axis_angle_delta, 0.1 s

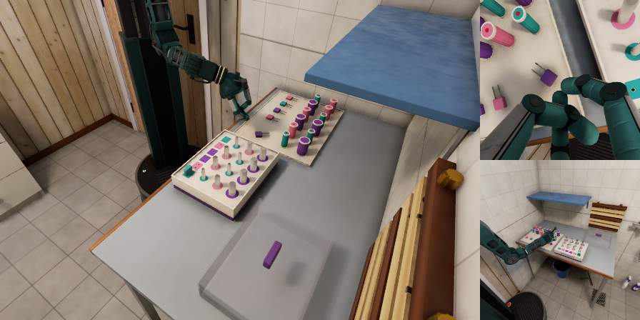R 565 148 950, 46 31 -83, -29 -83 -47, 16, tips 0 29 103, 9 5 149, -9 5 149. Base. Camera 1219 -283 1468, -62 39 -68, 50 87 4

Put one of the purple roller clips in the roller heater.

position: -0.3 1.6 -2.1; rotation: 0.67 0.72 0.20 9.9; gripper: 1.6; thumb: 0.0 0.0 0.1; index: 0.0 0.0 0.0; middle: 0.0 0.0 0.0
